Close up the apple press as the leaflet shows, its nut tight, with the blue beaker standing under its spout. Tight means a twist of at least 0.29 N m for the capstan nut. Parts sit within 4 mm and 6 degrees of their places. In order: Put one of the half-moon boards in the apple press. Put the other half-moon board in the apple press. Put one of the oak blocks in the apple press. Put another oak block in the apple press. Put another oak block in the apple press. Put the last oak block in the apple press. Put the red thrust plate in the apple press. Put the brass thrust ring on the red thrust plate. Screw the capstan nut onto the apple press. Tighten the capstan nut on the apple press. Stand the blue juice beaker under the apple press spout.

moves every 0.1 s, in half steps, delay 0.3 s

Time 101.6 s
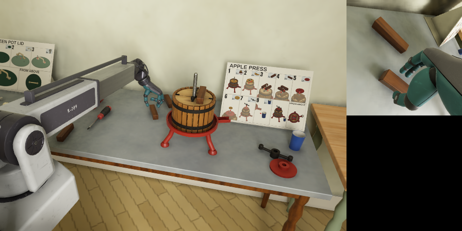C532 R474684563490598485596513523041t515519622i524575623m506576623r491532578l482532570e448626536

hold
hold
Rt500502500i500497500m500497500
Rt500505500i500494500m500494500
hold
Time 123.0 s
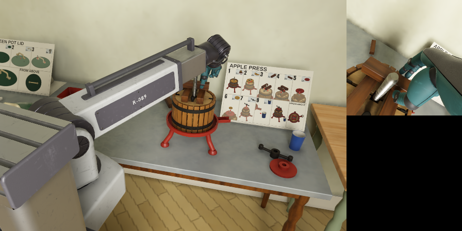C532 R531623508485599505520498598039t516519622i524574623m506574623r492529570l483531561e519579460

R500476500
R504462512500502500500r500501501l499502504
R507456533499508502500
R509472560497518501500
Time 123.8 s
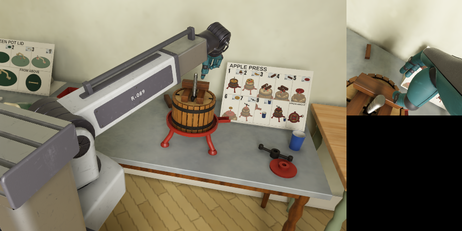C532 R532614515485599505527499596041t515519622i523575623m506576623r492532578l482533570e520571466

R453568577501534498500
R449570572501534498500
R449572569501534498500
R450576568499532497500
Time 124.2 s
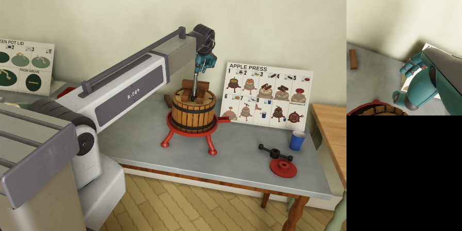C532 R528623535486599508551501586041t515519622i523576623m506576623r492532578l482532570e510578485

R452576569499532497500
R453574570499532497500
R453574570500534500500
R453576570500534500500
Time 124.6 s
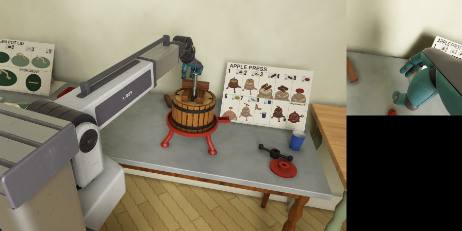C532 R517639551489599510571500571041t515519622i523576623m506576623r492532578l482532570e495591500

R453574570499532497500
R455576566498532499500
R459580561500530500500
R467582548500522500500
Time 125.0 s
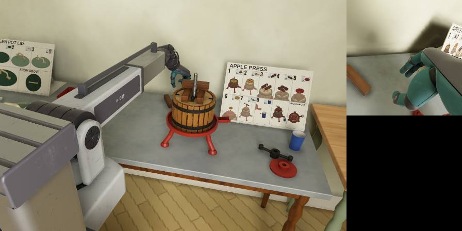C532 R507655566493599512586500550041t515519622i523576623m506576623r492532578l482532570e481605518

R481578526500512500500
R494570510500506500500
R499560502
R500548500
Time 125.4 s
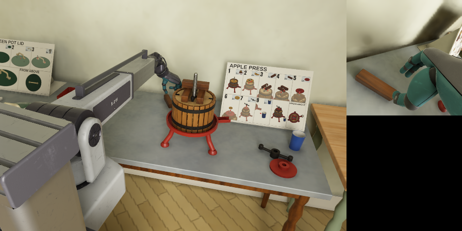C532 R497672579496599513595500531041t515519622i523576623m506576623r492532578l482532570e470619536

R500538500
R500524500
R501512498
hold
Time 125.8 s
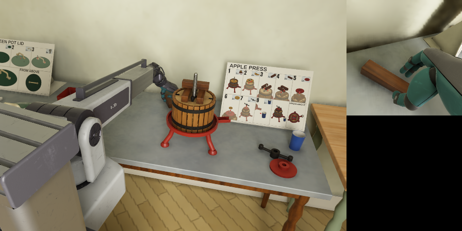C532 R496685580496599513596500528041t515519622i523576623m506576623r492532578l482532570e469631538

hold
hold
Rt500503500i500498500m500496500
Rt500505500i500497500m500494500
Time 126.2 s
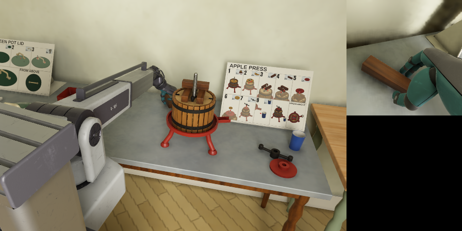C532 R496688580496599513596500529041t515519622i523576623m506576623r492532578l482532570e469634538

Ri500497500
Rt500504500i500497500m500494500
Rt500503500i500497500m500494500
Rt500503500m500494500
Rt500504500i500497500m500494499
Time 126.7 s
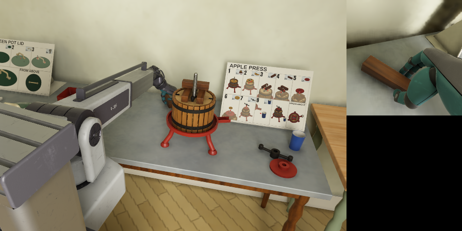C532 R496688580496599513596500529033t515524622i523573623m506570623r492532578l482532570e469634538

Rt500499500m500500499
Ri500497500
hold
Ri500497500
Ri500497500
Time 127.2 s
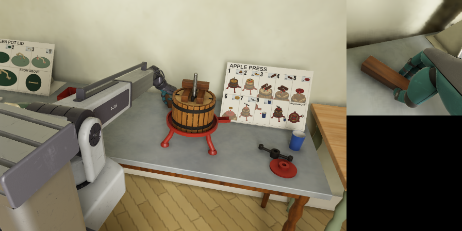C532 R496688580496599513596500529028t515525622i523568623m506566623r492532578l482532570e469634538

Ri500497500
Rt500502500i501500500
Rt501513497i500496499m500495499r500499498l501500499
Rt502524492i499490497m499490496r500499496l501499496
Rt503529488i498485496m499486494l502499496
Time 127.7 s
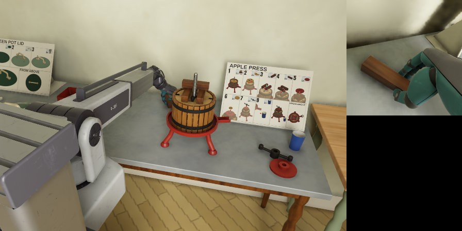C532 R496688580496599513596500529027t515524622i524566623m506566622r492532578l482532570e469634538

Rt503527489m499486494r500499496l502499496
R500492500t503527489i497484496m500485494r500499496l502500496
R500476500r500499496l501499496
R503456495500498500500r500499496l501499496
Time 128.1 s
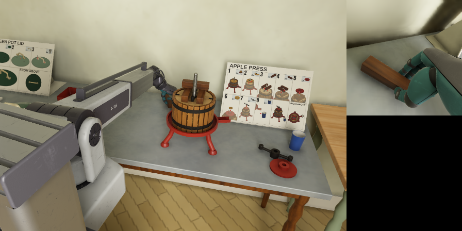C532 R496688580496599513596500529022t515528621i524565623m506565622r492531575l483531566e469634538

R509436482500494500500r500499496l501499496
R514422466500490500500r500499496
R519418451500484500500r500499496l500500498
R524416444500480500500r500499496
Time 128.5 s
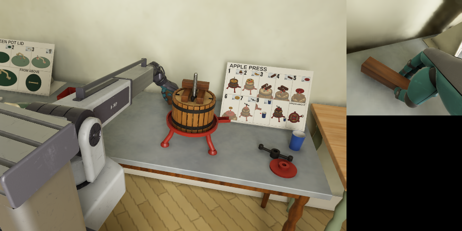C532 R497680579496599513595500530022t515528622i523565623m507565622r492529571l484530561e469629537

R526416441500480500500
R527418439499480502500r500500497l500501499
R527420439499478502500
R529418440500478500500
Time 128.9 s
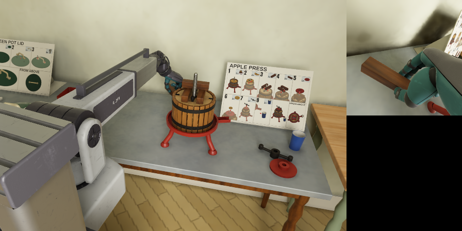C532 R501662569495599512591499542022t515528622i523565623m507565622r492528567l483530558e474613525

R529418440500478500500r499501498
R529418440499478502500
R529418440500476500500
R527420439500476500500
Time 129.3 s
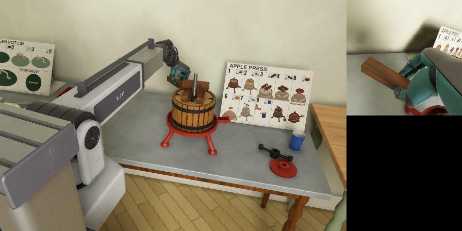C532 R508640553493599511582500558022t515528622i523565623m507565622r492528565l483531557e483592505

R527422434499478502500
R529424433499478502500
R526428429500478500500
R525434423500478500500
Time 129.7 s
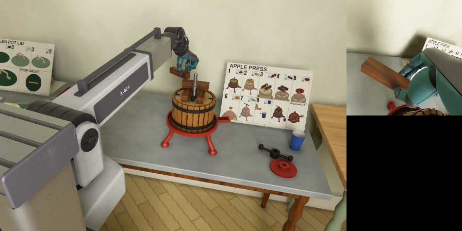C532 R514624541491599509572500570022t515527622i523565623m507565622r492529564l483531557e490581494

R524438421499478502500
R525442416499478502500
R524448411499478502500
R522462405499474502500
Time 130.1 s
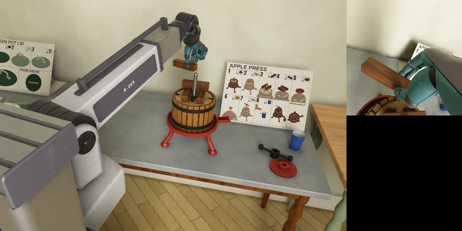C532 R519608525490599508559500581022t515527622i523565623m507565622r492529564l483531557e498567478

R523478404499472502500
R521506414499472502500
R516540434499472502500
R511562460497476501500
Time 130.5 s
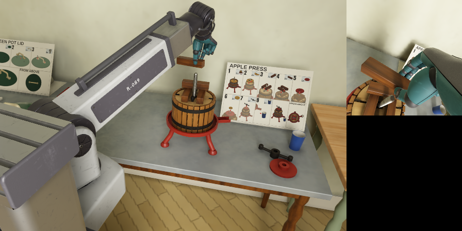C532 R524598505488599506542500591022t515527622i523565623m507565622r492529564l483531557e505558459

R508568479497484501500
R505562492499490502500
R501550498500494500500
R502532501
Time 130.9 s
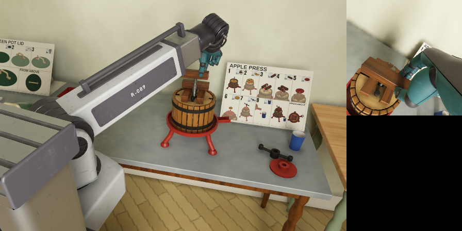C532 R528606492487599503524500597022t515527622i523565623m507565622r492529564l483531557e513563447

R501514503
hold
R500502500
hold
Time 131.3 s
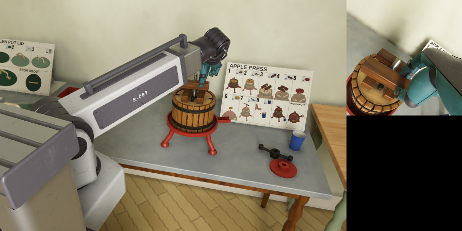C532 R528615491487599502520500598022t515527622i523565623m507565622r492529564l483531557e514572446

R501510503502498501500
R503524507505498503500
R503530507507500504500
R501528506
R501524503503500499500
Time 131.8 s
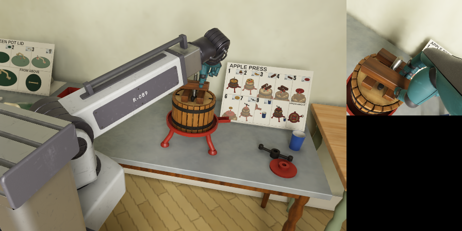C532 R528616491487599503520500598022t515527622i523565623m507565622r492529564l483531557e514573446

R502522501
R500516500
hold
hold
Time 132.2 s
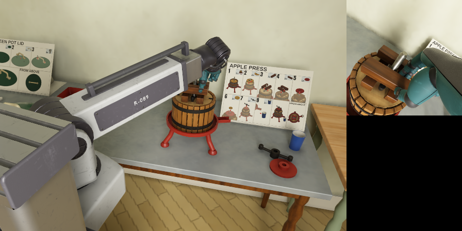C532 R528622493485599506520497598022t515527622i523565623m507565622r492529564l483531557e515578445

hold
Rt501514495i500492498m499493497r500500499
Rt499500500i500499500m500501500r500500499
Rt500499500i500501500r499500500
R502504501r499500500
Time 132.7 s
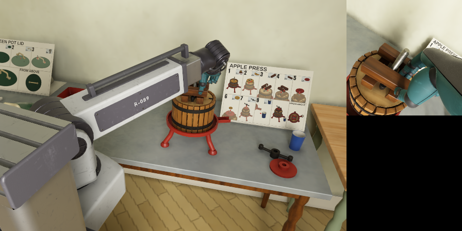C532 R528623493485599506520497598022t515528622i523565623m507565622r492529564l483531557e515580445

Rt501500500i499501500m500501500r500500499
Rt500499500r500500499
Rt500496500i500505500m500505500r500500501l500500501
Rt500492500i500508500m500508500r500500503l500500502
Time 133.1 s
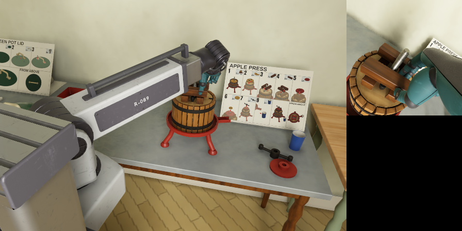C532 R528623493485599506520497598026t515525622i523567623m507566622r491529565l483531557e515580445

Rt500494500i501507500r500499506l500500508
Rt500498500r500502509l500500506
Ri501502500m499502500l500501509
Rr500502505l500501505
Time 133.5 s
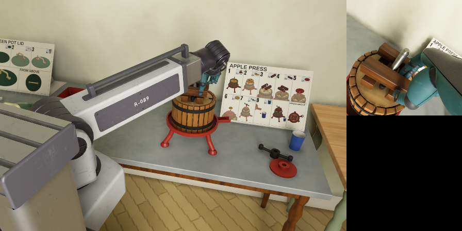C532 R528623493485599506520497598038t515520622i523573623m507573623r492529567l482531558e515580445

R500492500r499501504l500501506
R500476500l500501502
R511466498500502500500l500501502
R527464491500508500500l500501502
